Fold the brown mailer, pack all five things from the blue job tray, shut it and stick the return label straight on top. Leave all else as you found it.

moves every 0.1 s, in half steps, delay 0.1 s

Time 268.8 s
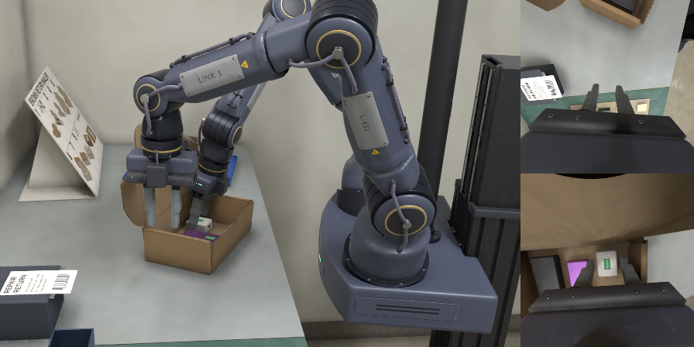C521 R472653565477597508533500595047e521538601 L466620483500600500600500493031e534530457

R534408530499476498500
R563444560500452500500
R580478585500438500500
R578494593500432500503
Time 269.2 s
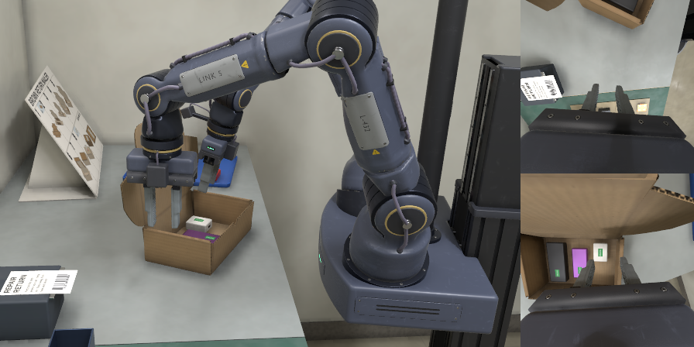C521 R479635571476597504517500599047e538530611 L466620483500600500600500493031e534530457

R554504596500434500500
R529506595500436500500
R506510598502436499500
R487510601502438499495
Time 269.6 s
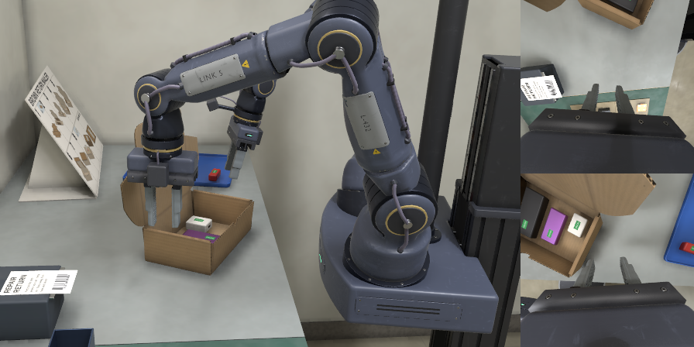C521 R490635590477597492470500596050e557528621 L466620484500600500600500493031e534530457

R475512608500436500500
R469512613500434500500e483542563
R465514620501430502500
R463514623501430502500
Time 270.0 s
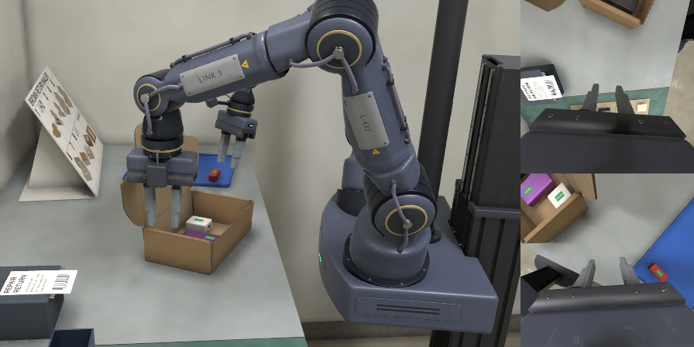C521 R485637612483597483432501573045e558533631 L466620484500600500600500493031e533530457

R464514622501430502500
R465514620503432501500
R470512603503440501503
R484506556503466501500
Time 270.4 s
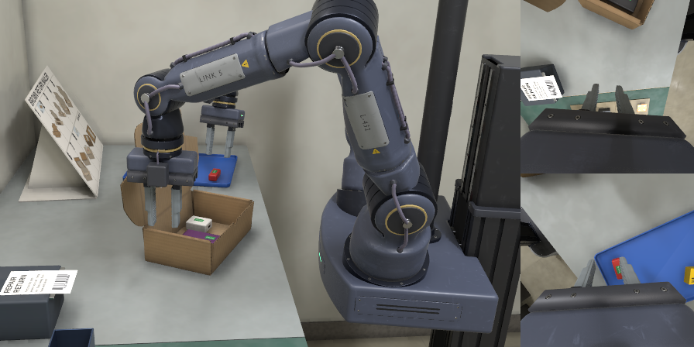C521 R478641638493597476405500532045e551547645 L466620484500600500600500493031e534530457

R496500518
R502498499
R501498497500500500503
R501498497500500500496
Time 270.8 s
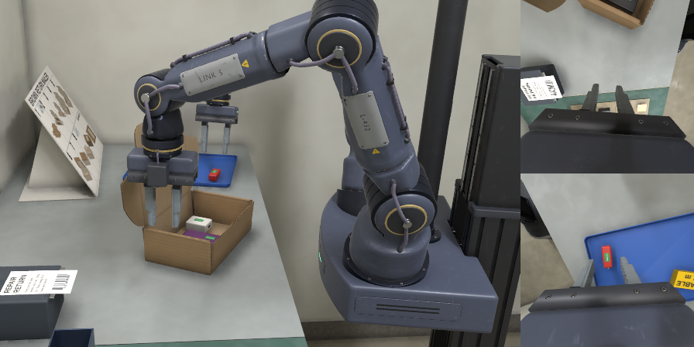C521 R476642645496597476401500517048e549552648 L466619484500600500600500493031e534530457

hold
hold
R504532495500498500506
R506564495500496500500
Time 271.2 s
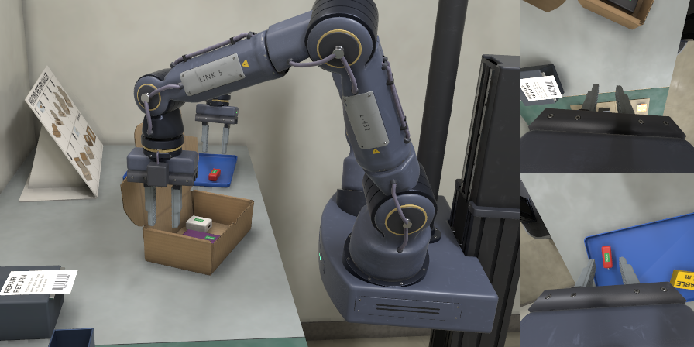C521 R475642645496597476401500517044e548552648 L466620484500600500600500493031e534530457

R506578495500496500500
R504564498501498502500
R504546498
R502526499
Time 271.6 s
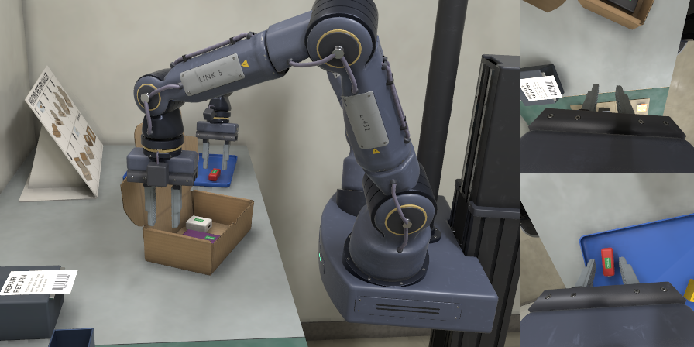C521 R476655644497597476401500515043e545558651 L466620484500600500600500493031e534530457

R502510499
R502502499
hold
R502498499500500500460
R502498499500500500460
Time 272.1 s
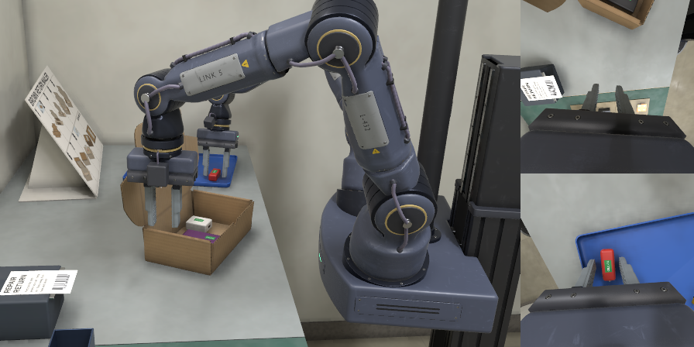C521 R476659644496597476401500515043e544560652 L466620484500600500600500493031e534530457

R502498499500500500460
R502498499
R502498499500500500471
hold
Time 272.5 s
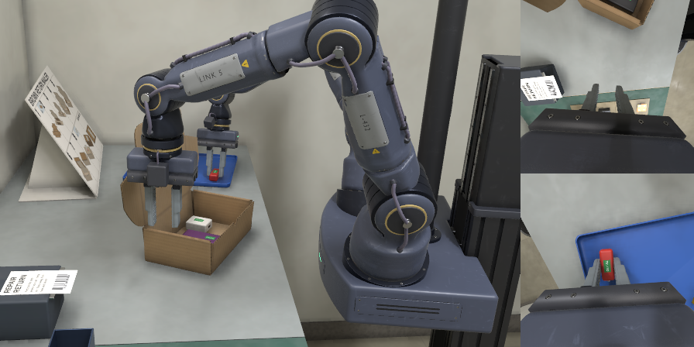C521 R476659644496597476401500515023e544560652 L466620484500600500600500493031e534530457

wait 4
R503452496
R505408488500506500500e528454481
R515402456500524500500
R528430420500544500500
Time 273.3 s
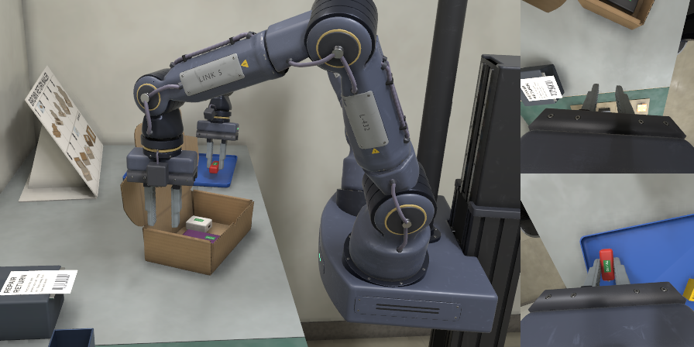C521 R476650644496597476401500516023e547555650 L466619484500600500600500493031e534530457

R537456393500560500500
R539474385500566500500
R541484379500570500500
R543484379497570499500
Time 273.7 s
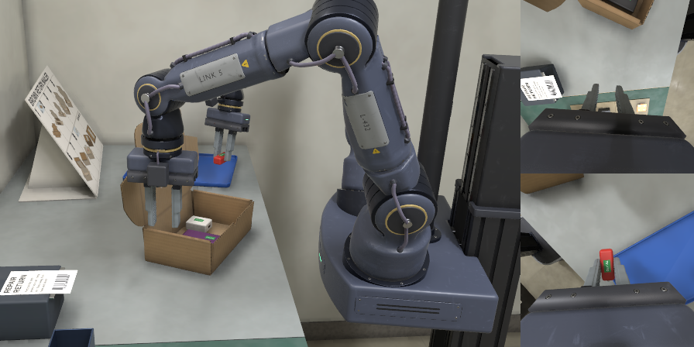C521 R483640624487597480414499552023e555539638 L466620484500600500600500493031e534530457

R542484386497568499500
R539486397500562500500
R531488398500562500500
R523490405497558499500
